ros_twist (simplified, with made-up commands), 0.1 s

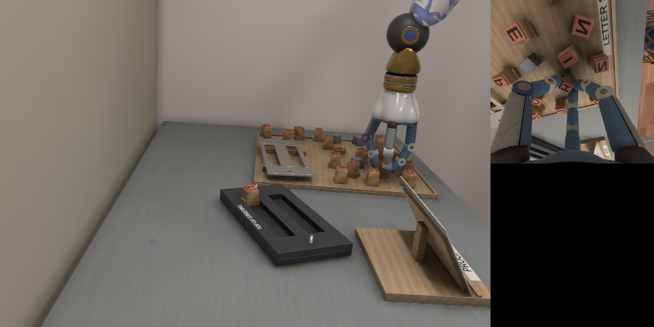R 392 -161 35, 0 0 -100, -64 77 1, 14, tips 0 -26 147, 8 6 148, -8 6 147. Base. Camera 694 803 347, -2 -95 -32, -100 0 6

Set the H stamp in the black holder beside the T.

twist: {linear: {x: 0.000, y: 0.000, z: 0.000}, angular: {x: 0.00, y: 0.00, z: 0.00}}
gripper: {position: 0.000}
thumb: {thumb_x: 0.000, thumb_y: 0.000, thumb_z: 0.000}
index: {index_x: 0.000, index_y: 0.000, index_z: 0.000}
middle: {middle_x: 0.000, middle_y: 0.000, middle_z: 0.000}
cmd_vel: {linear: {x: 0.000, y: 0.000}, angular: {z: 0.00}}
